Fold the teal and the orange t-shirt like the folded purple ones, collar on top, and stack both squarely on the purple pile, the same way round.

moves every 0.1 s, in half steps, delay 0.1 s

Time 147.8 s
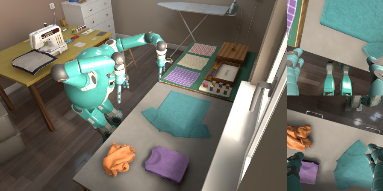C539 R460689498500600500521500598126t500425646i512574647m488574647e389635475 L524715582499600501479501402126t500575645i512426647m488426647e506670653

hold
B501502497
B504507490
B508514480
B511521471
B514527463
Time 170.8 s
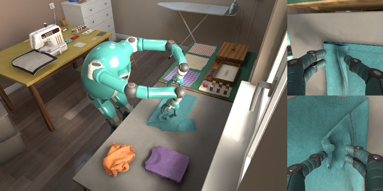C539 R530752515471594518419466548036t500473646i512526647m488526647e473693509 L548755589470594517581534452036t500527646i512474647m488474647e548690651

hold
hold
hold
R500500500496500494500 L500500502498500494500
R498500500492500488500 L498500502494500488500
R496502500488500480500 L498500502488500480500
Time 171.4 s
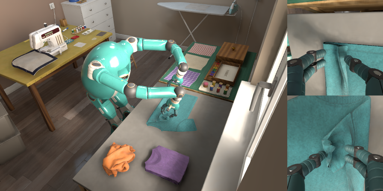C539 R531753515473595516418469548037t500473646i512527647m488527647e473693508 L548755589473595516582531452037t500527646i512474647m488474647e548689652

R496502500486500476500 L498502504484498474500
R498502500484500472500 L498504504482498472500
R498504500484500472500 L498504502484500474500
R498506500484500472500 L498504502484500474500
R498506500484500472500 L498506502484500472500
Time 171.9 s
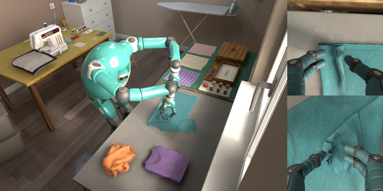C539 R531753515497600502414496551037t500473646i512527647m488527647e461691496 L548755589497600502586504450037t500527646i512474647m488474647e549687661

R500506500484500474500 L500506502484500472500
R502506498486500474500 L502506498484500474500
R506504496488500478500 L506506496486500478500
R510504494490500484500 L510504494490500484500
R518504490494500490500 L518502492494500492500
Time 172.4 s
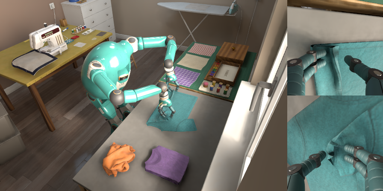C539 R532755514521597487417524549037t500473646i512527647m488527647e453691490 L549757588521597488584476451037t500527646i512474647m488474647e548687668

R526502486 L524502486
R532502482 L528500482
R534502480 L530500480e502494482
R534500478 L530500482
R534500480 L530498482
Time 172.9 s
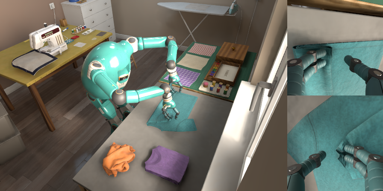C539 R540756509522597487417526549037t500473646i512527647m488527647e456692492 L556757585522597487584475452037t500527646i512474647m488474647e549687666

R534496480 L532496482
R530498482 L530498482
R524494486 L526496484
R516492490 L522492486
R512484494 L518484490500500498500
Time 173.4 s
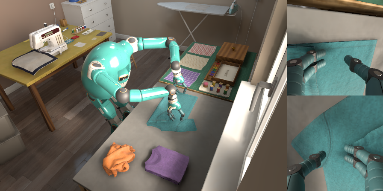C539 R548754505522597487417526549037t500473646i512527647m488527647e462693497 L564756580522597487584475452037t500527646i512474647m488474647e549687661

R508476494 L516476490
R506466496 L512468492
R506460496 L510464494
R504464498 L508468496
R502474500 L504476498
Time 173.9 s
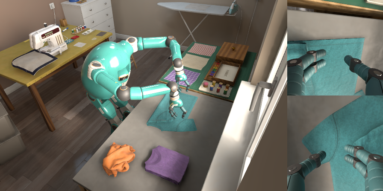C539 R549746504523597487417526549037t500473646i512527647m488527647e463689497 L568748578522597487584474452037t500527646i512474647m488474647e549684660

R500486500 L502486500
hold
L500500500
hold
B501500500
B509500500
B524500500
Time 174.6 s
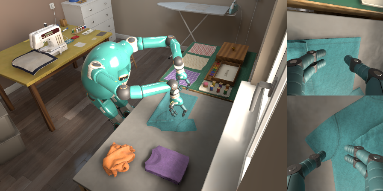C539 R550744504523596487417526549037t500473646i512527647m488527647e464688497 L568746578523597487583474452037t500527646i512474647m488474647e550683659

R504504496 B540500501
B550500501
B552500500
B546500500
B533500500
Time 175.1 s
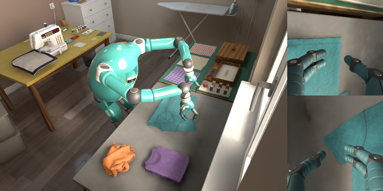C539 R570744492522597487417526549037t500473646i512527647m488527647e485688485 L588747566522597487584474452037t500527646i512474647m488474647e571683647

B517500500
hold
hold
hold
hold
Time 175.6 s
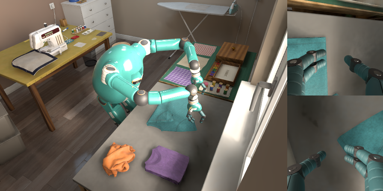C539 R575744489523597487417526549037t500473646i512527647m488527647e489688482 L594746563523597487584474452037t500527646i512474647m488474647e575683645

hold
hold
hold
R500502502502500504500i500499500m500499500 L498502502502500504500
R500508502506500510500t500501500i500498500 L496506504506500510500t500499500i500501500m500501500
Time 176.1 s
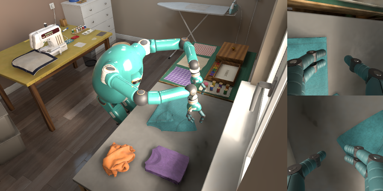C539 R575744489522597487417526549037t500473646i512527647m488527647e489688483 L593746563522597487584474452037t500527646i512474647m488474647e574683645

R500512504510500516500 L494508506510500516500
R498514506512500520500t500502500m500499500 L492510510512500520500
R498514508512500522500i500499500m500498500 L490510510512500522500t500496499i500503499m500503499
R498514506512500522500 L490510510512502522500t500499500i500501500m500501500
R498512504510500518500i500499500 L492508508510502518500t500496499i500503499m500503499
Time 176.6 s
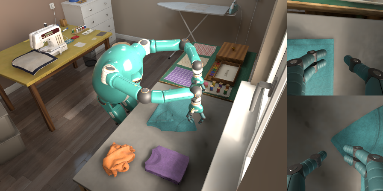C539 R575747490508600496414509551034t500474646i512525647m488525647e495689489 L591749565508600495586491450034t500526646i512475647m488475646e574684642

R498508504506500512500 L494508506508500512500t500500501i500501500m500501500
R498504502504500506500 Lt500501500
L500502502502500502500t500501500
hold
L500500500i500499500
